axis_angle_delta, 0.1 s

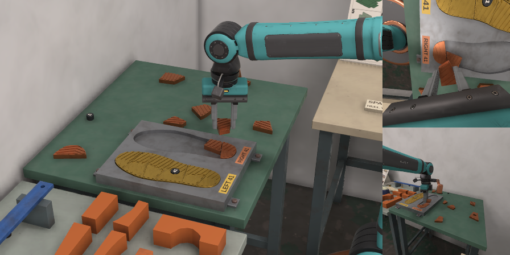R 488 33 91, 0 0 -100, 89 45 0, 35. Camera -86 1304 930, 40 -76 -52, -89 -46 -1

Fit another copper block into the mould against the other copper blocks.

position: 0.8 2.5 0.0; rotation: 0.01 0.00 1.00 31.2; gripper: 0.0
